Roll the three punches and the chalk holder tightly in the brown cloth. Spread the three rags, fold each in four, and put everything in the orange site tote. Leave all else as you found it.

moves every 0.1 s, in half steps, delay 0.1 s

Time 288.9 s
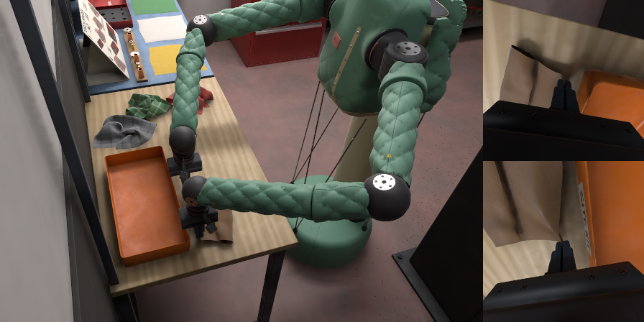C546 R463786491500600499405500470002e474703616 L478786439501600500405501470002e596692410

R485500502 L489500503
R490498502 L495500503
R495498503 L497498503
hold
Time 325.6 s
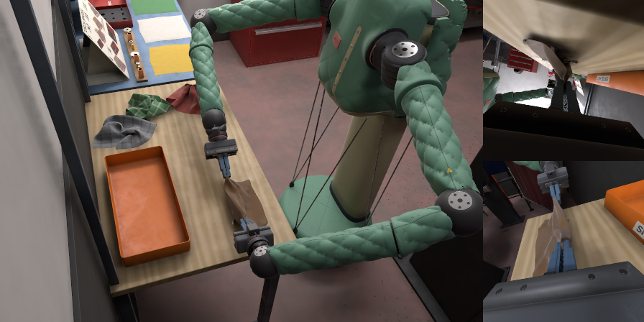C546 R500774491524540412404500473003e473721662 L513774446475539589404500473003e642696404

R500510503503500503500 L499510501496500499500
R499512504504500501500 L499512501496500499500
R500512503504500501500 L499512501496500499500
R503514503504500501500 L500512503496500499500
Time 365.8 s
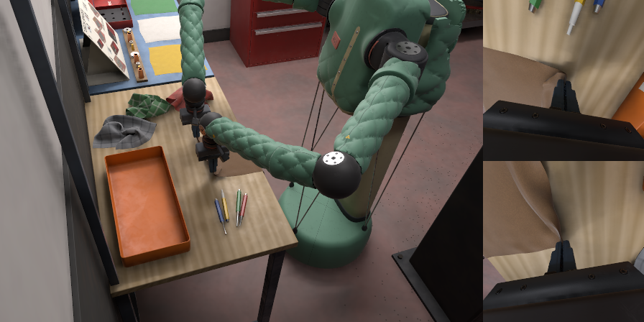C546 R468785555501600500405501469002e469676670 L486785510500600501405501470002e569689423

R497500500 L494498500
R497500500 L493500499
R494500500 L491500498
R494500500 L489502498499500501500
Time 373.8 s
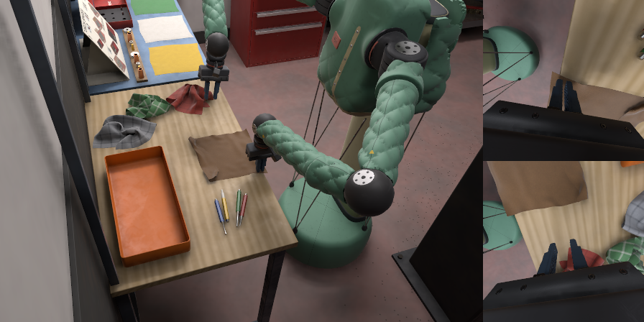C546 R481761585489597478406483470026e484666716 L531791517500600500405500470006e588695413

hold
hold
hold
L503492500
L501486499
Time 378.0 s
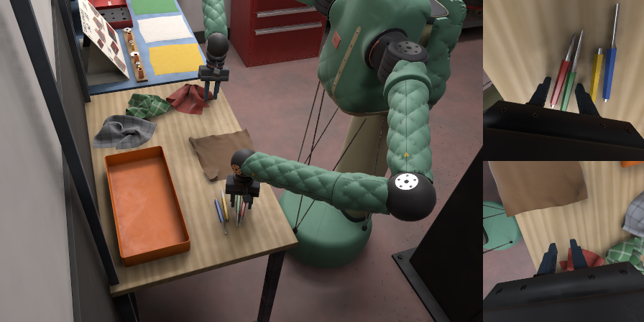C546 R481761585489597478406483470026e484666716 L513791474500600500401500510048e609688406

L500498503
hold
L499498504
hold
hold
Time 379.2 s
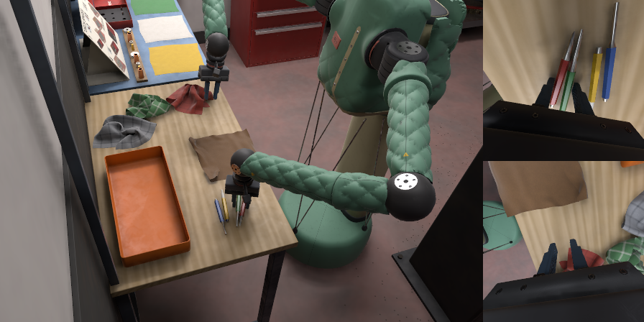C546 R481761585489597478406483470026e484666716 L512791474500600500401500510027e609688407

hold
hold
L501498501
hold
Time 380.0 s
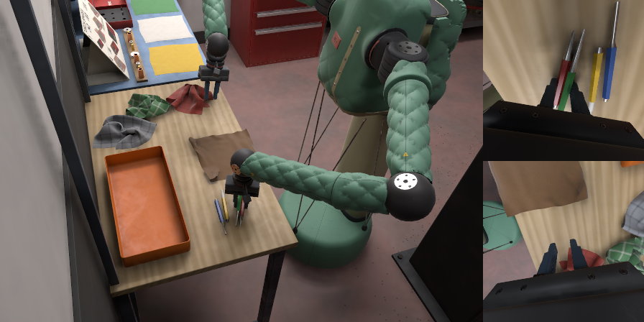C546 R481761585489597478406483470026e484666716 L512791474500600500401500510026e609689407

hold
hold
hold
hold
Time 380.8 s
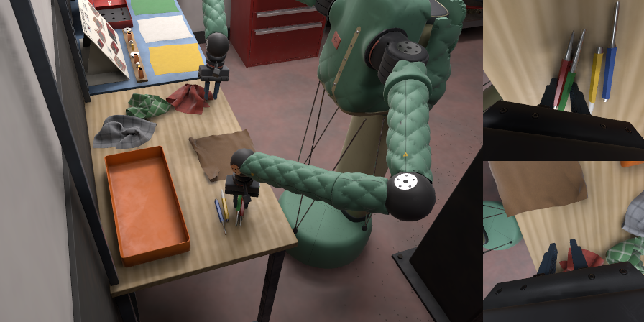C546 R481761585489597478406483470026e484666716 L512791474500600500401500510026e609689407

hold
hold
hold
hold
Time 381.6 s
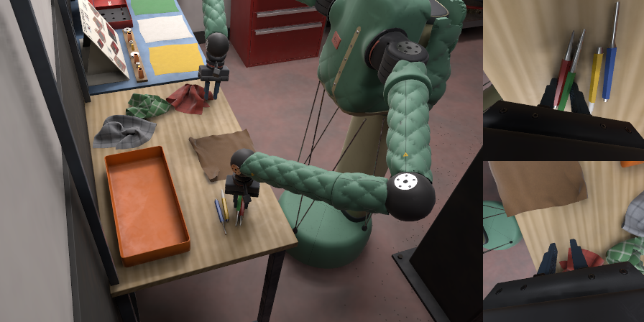C546 R481761585489597478406483470026e484666716 L512791474500600500401500510026e609689407

hold
hold
hold
hold
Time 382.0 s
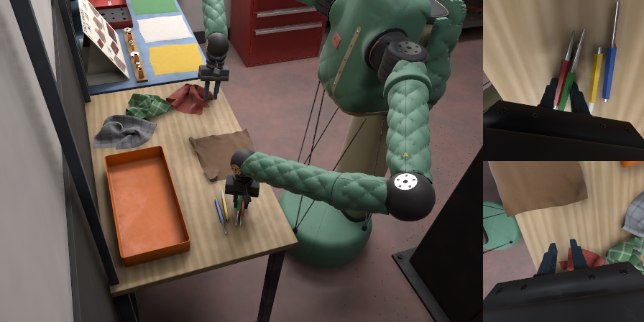C546 R481761585489597478406483470026e484666716 L512791474500600500401500510025e609689407

hold
hold
hold
hold
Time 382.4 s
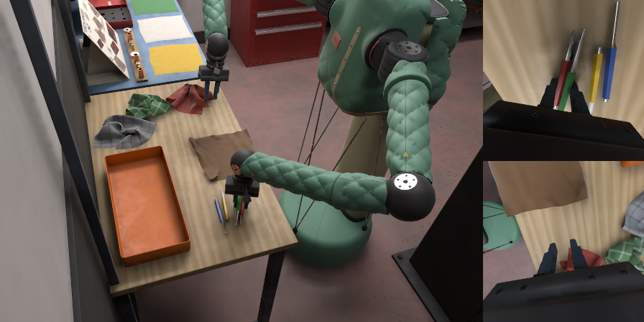C546 R481761585489597478406483470026e484666716 L512791474500600500401500510025e609689407

hold
hold
hold
hold
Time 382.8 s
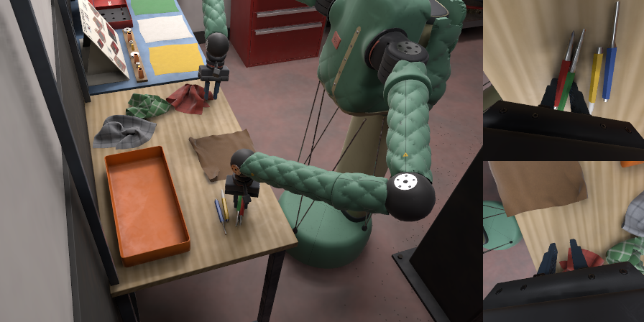C546 R481761585489597478406483470026e484666716 L512792474500600500401500510024e609689407

hold
hold
hold
hold
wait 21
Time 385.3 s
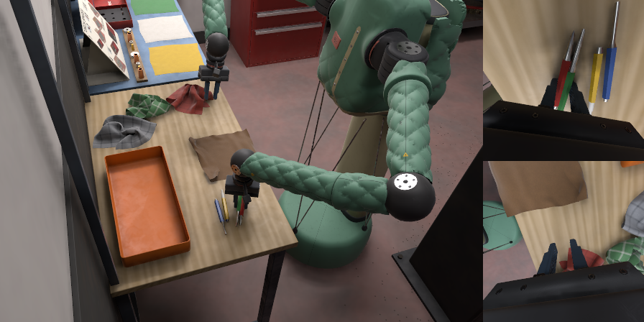C546 R481761585489597478406483470026e484666716 L512792474500600500401500510024e609689407

hold
hold
hold
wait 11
L502490504
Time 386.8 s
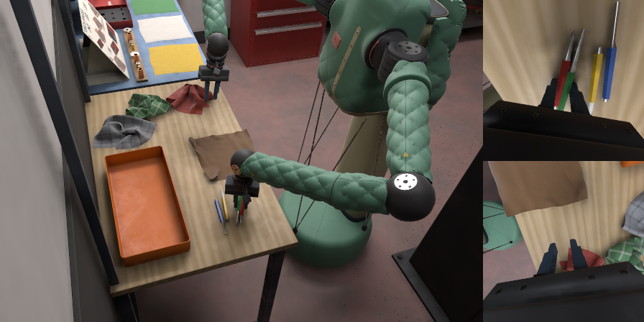C546 R481761585489597478406483470026e484666716 L512792474500600500401500510024e609689407

L502482504e486492504
L503466508499498501500e490484502
L504456514
L502458528499496499500
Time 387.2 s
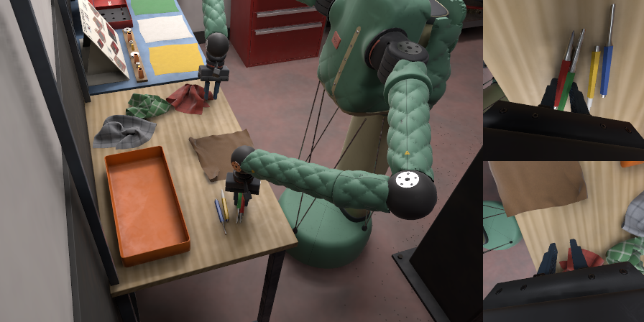C546 R481761585489597478406483470026e484666716 L513788475499600500400499510024e609687406

L498468538499494499500
L494480551500492500500
L496490558500490500500
L496494561500488500500
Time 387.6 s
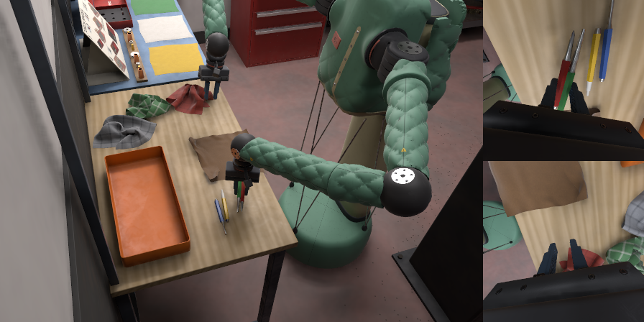C546 R481761585489597478406483470026e484666716 L512783483500600500400500505024e605685407

L495494560500488500500e444504517
L494494564500488500500e439504520
L495494565500488500500e442506520
L495494565500488500500e440504522
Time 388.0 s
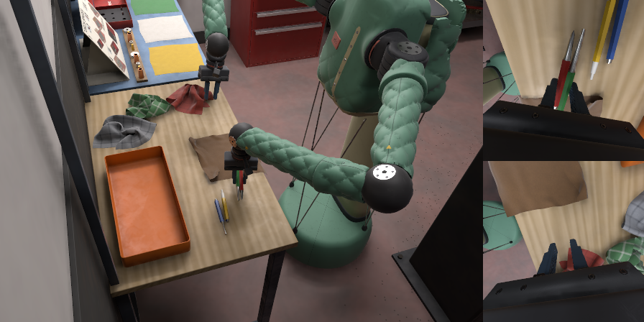C546 R481762585489597478406483470026e484666716 L510782496500600499400500496024e596686410

L496496561500488500500
L496496561500488500500
L496492561500488500500
L496494564500488500500
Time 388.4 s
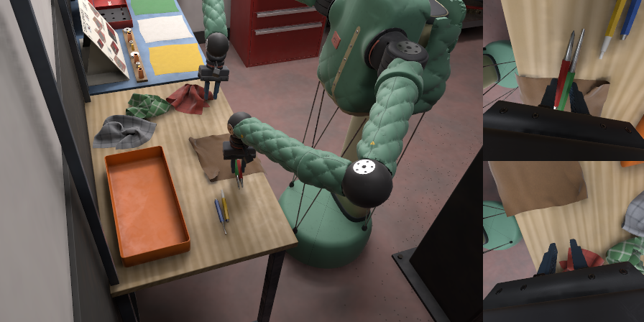C546 R481761585489597478406483470026e484666716 L509782508500600500401500487024e585687414

L496496561500488500500e441506530
L495494560500488500500
L495494563500488500500
L495494560501490501500
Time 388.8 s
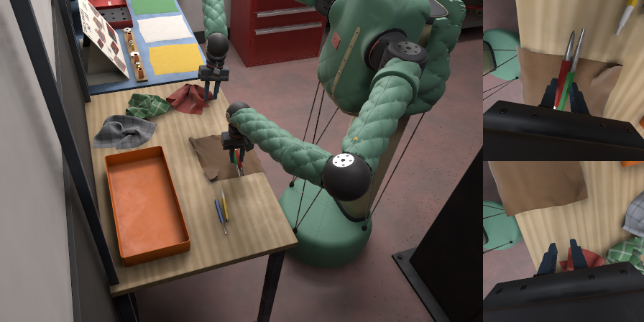C546 R481762585489597478406483470026e484666716 L508782521500600499402500478024e574688420

L496496561501490501500
L496500558500490500500
L496508555500490500500
L497520545e455520535
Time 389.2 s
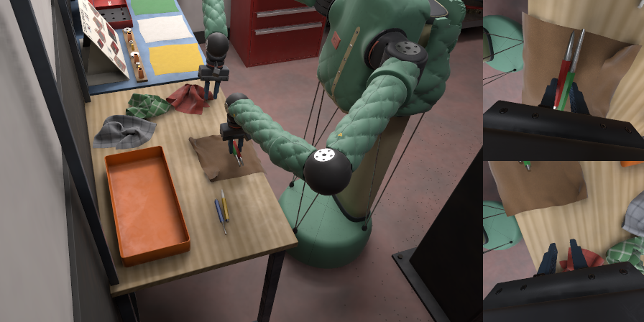C546 R481761585489597478406483470026e484666716 L506782533500600500404500471024e564690426

L499526537e463518529
L500520524
L502514513
L502502504
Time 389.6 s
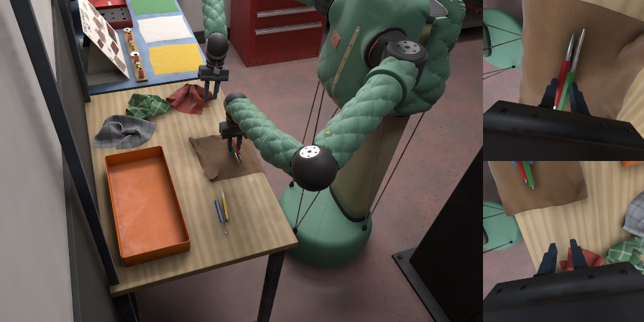C546 R481762585489597478406483470026e484666716 L506788540500600500405500470024e557694432

hold
hold
hold
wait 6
L503500500
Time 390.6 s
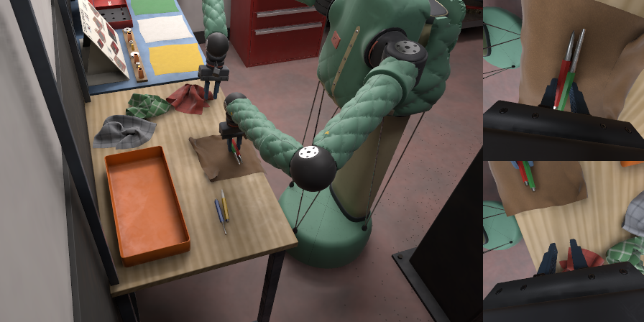C546 R481761585489597478406483470026e484666716 L506788541500600500405500470024e556694432

L503504500
L501506499
L501506499
L504506498
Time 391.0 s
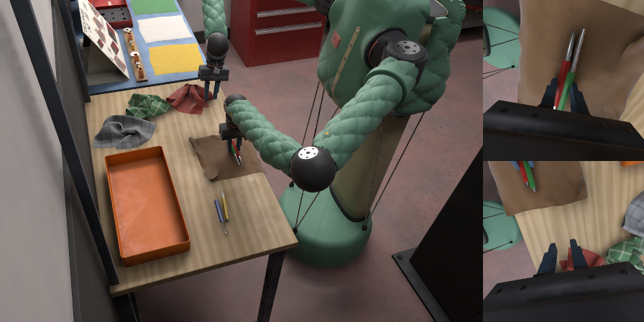C546 R481761585489597478406483470026e484666716 L506789541500600500405500470024e556695432

L504506498
hold
hold
hold
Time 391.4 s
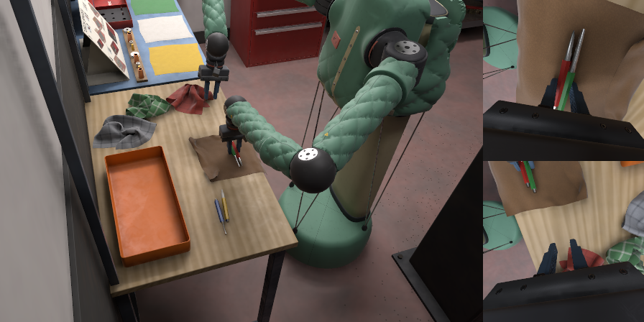C546 R481761585489597478406483470026e484666716 L506791540500600500405500470024e557696432

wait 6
L503496500500498500510
L503496500500498500506
hold
hold
hold
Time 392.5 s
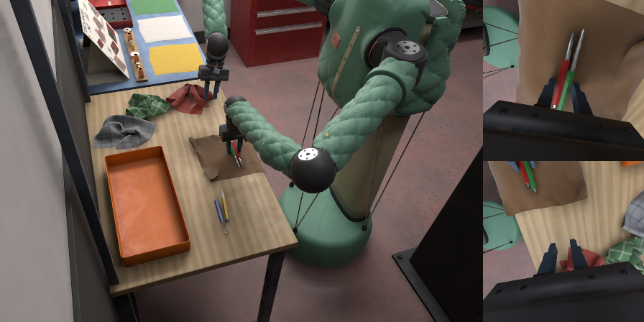C546 R481761585489597478406483470026e484666716 L506791540500600500405500469030e557696432

hold
hold
L503494500
L501488499
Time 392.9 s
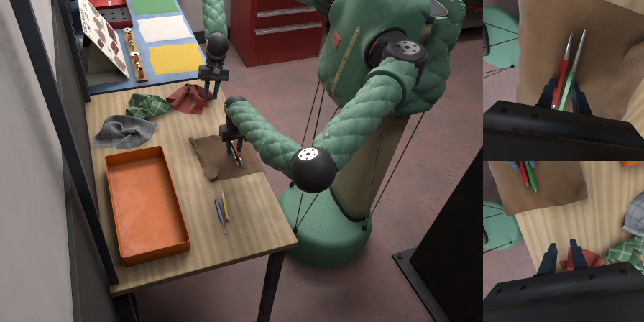C546 R481762585489597478406483470026e484666716 L506791540500600500405500469030e557696432

L501478496
L501472490
L500470479
L496474469
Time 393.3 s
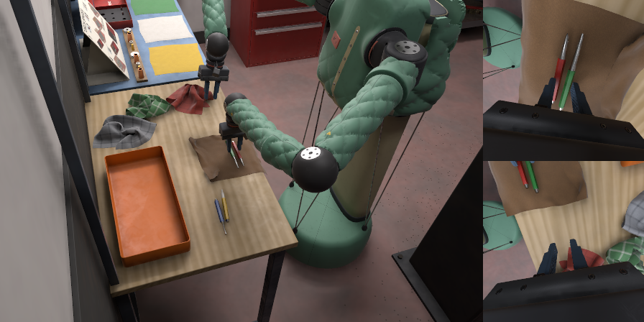C546 R481762585489597478406483470026e484666716 L506787539500600500405500469030e558694431

L495478463
L497480462
L496480459e523484483
L495480461
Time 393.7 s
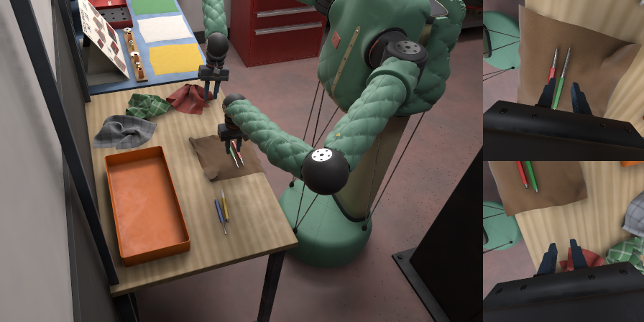C546 R481761585489597478406483470026e484666716 L504782531500600500405500469030e563691427

L495482463
L497484470
L499488480
L501494490
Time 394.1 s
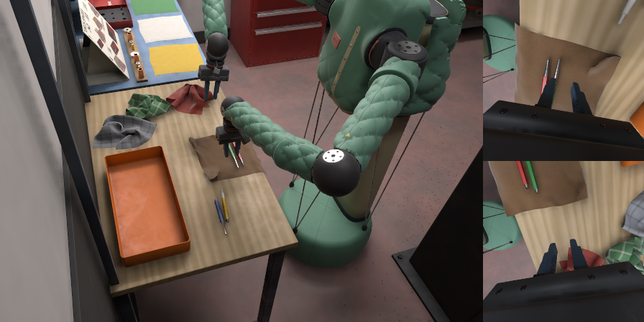C546 R481761585489597478406483470026e484666716 L503779525500600500405500469030e568688423

hold
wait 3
L503496500
L504496498
L504496498
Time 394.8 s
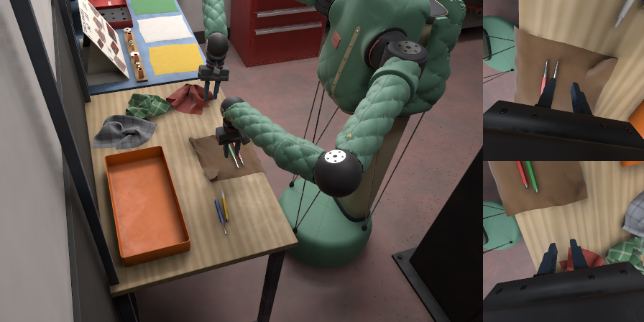C546 R481761585489597478406483470026e484666716 L503779524500600500405500469030e569688423

hold
hold
L501498493500500500487
L499498483
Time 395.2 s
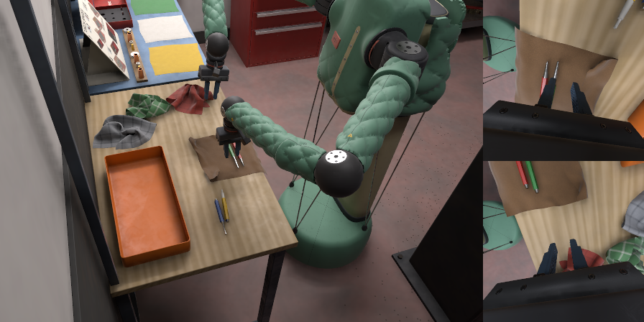C546 R481761585489597478406483470026e484666716 L503779523500600500405500469030e570688422

L495498463500502500500
L494498446
L492500431500502500500e537498480
L489500426e537492480
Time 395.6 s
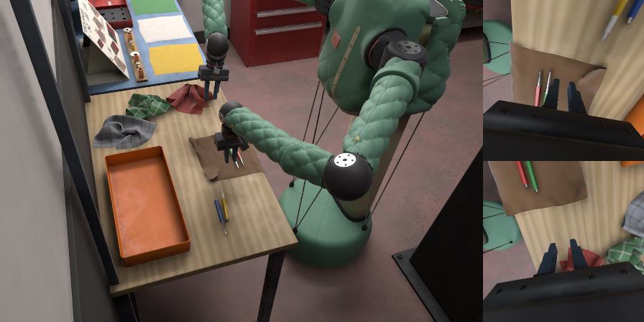C546 R481761585489597478406483470026e484666716 L502779515500600500405500470017e575688420

L487500421499502501500
L490500424499504501500
L489500423
L490500424500502500500
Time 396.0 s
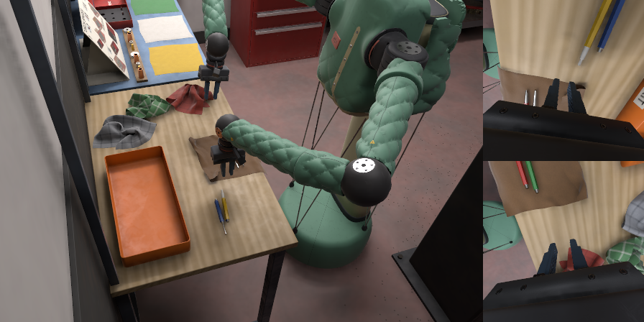C546 R481761585489597478406483470026e484666716 L499780498500600500404500472017e584686415

L489500423500502500500e530498487
L489500426e525500490
L488502427499502501500e521498492
L491508430
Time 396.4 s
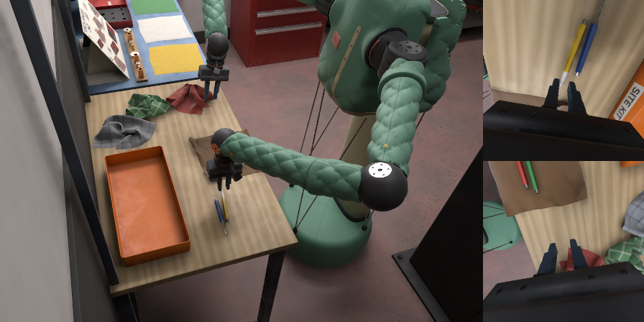C546 R481761585489597478406483470026e484666716 L497780482500600500404500473017e593686411

L490516437500502500500
L490524448
L494522468
L498514482
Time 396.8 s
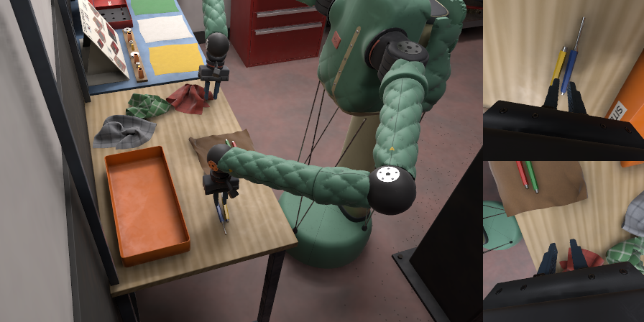C546 R481761585489597478406483470026e484666716 L494785470500600500403500474017e598687410

L500504494499500501500
hold
hold
hold
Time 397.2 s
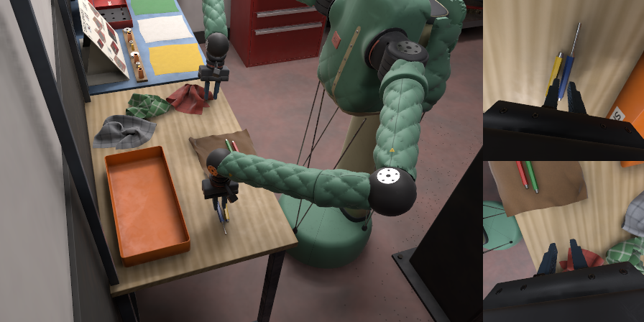C546 R481761585489597478406483470026e484666716 L494786468500600500403500474017e598688409

hold
L500496503
hold
L500496503
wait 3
L500502503
L500506503
L503508503
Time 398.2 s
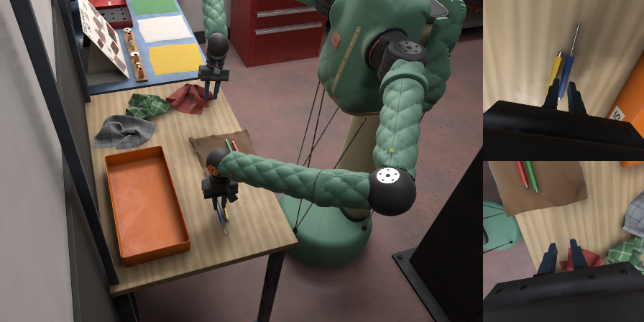C546 R481761585489597478406483470026e484666716 L494786468500600500403500474017e598688410

L503508503
L503510503
L500510503
L501496501
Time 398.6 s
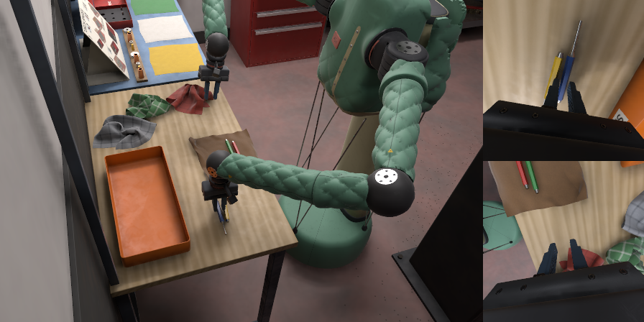C546 R481761585489597478406483470026e484666716 L494788468500600500403500474017e598689410

hold
hold
hold
hold
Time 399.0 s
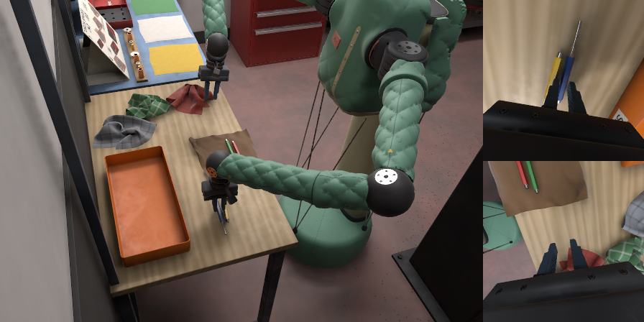C546 R481762585489597478406483470026e484666716 L494788468500600500403500474017e597689410

hold
hold
L502496504
L499496507
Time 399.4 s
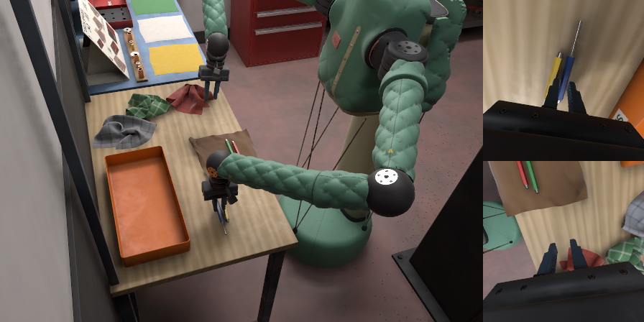C546 R481761585489597478406483470026e484666716 L494788468500600500403500474017e598689410

L498496511
L496496513
L498496511
L498500509
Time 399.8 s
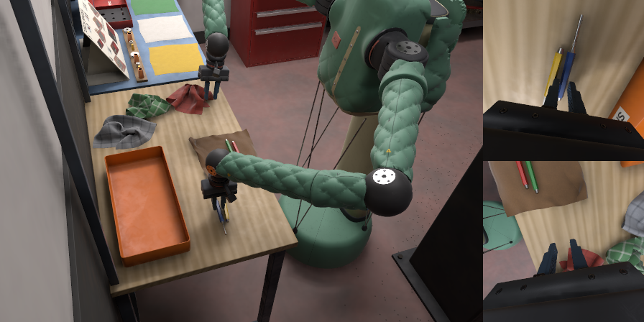C546 R481761585489597478406483470026e484666716 L493788470500600500403500474017e596689410

L500504506
L504506504
L507506504
L506510503
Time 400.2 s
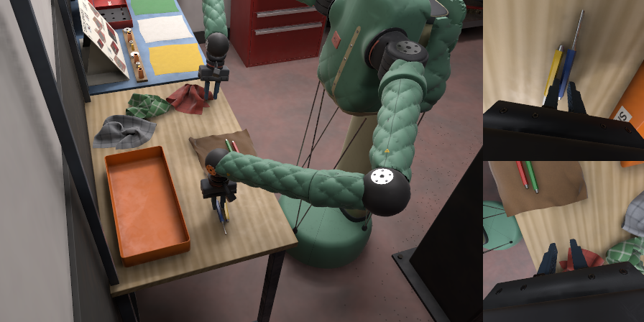C546 R481761585489597478406483470026e484666716 L493789471500600500403500474017e596689410

L501496501
hold
hold
hold
